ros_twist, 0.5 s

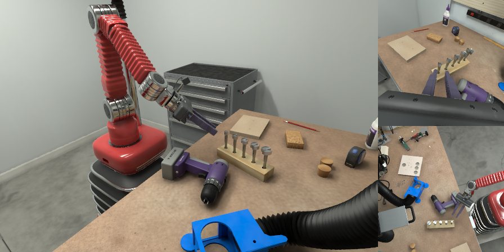R 543 34 126, 59 47 -66, 63 -78 1, 25. Camera 934 -610 524, -55 70 -45, 80 60 -5

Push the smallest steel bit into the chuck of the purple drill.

twist: {linear: {x: -0.004, y: 0.016, z: -0.013}, angular: {x: -0.01, y: 0.00, z: -0.04}}
gripper: {position: 0.028}
